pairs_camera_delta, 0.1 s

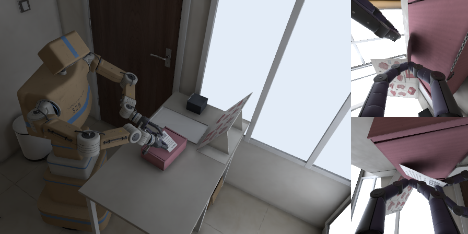R -59 152 1574, 47 24 85, -65 -56 52, 0, tips 0 -9 145, 0 5 146. L -87 101 1635, 81 58 5, -41 51 75, 0, tips 0 3 144, 0 -7 145. Base. Camera 1297, 10 -74 -66

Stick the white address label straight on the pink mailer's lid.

R: position x=+10 y=-3 z=+18 rotation rx=-0.1 ry=+0.2 rz=+0.0 thumb thumb_x=+0 thumb_y=+2 thumb_z=-1 index index_x=+0 index_y=-4 index_z=-1 | L: position x=-5 y=+5 z=+10 grip=+1 thumb thumb_x=+0 thumb_y=-28 thumb_z=-20 index index_x=+0 index_y=+40 index_z=-32 | base forward=+0 left=+0 turn_left=+0.0
